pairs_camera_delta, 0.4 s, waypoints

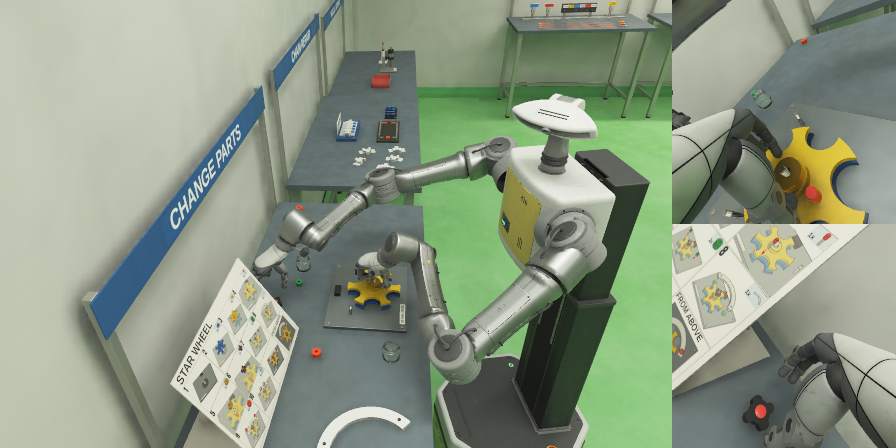R -202 202 1480, 5 83 56, -94 22 -25, 65, tips 12 10 134, 26 91 135, 7 92 135, -11 43 72. L 119 185 1507, 8 80 59, 80 31 -52, 31, tips 14 -18 123, 16 -83 124, 7 -47 80, -11 -43 71. Base. Camera 1070, -5 -83 -56

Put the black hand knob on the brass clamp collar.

R: position x=+2 y=+19 z=+11 rotation rx=+0.1 ry=+0.0 rz=+0.0 grip=+1 thumb thumb_x=+0 thumb_y=+0 thumb_z=+0 index index_x=+0 index_y=+0 index_z=+0 middle middle_x=+0 middle_y=+0 middle_z=+0 ring ring_x=+0 ring_y=+0 ring_z=+0 | L: position x=-4 y=-11 z=-15 grip=+1 thumb thumb_x=+0 thumb_y=+0 thumb_z=+0 index index_x=+0 index_y=-1 index_z=+0 middle middle_x=+0 middle_y=+0 middle_z=+0 ring ring_x=+0 ring_y=+0 ring_z=-1 | base forward=+0 left=+0 turn_left=+0.0
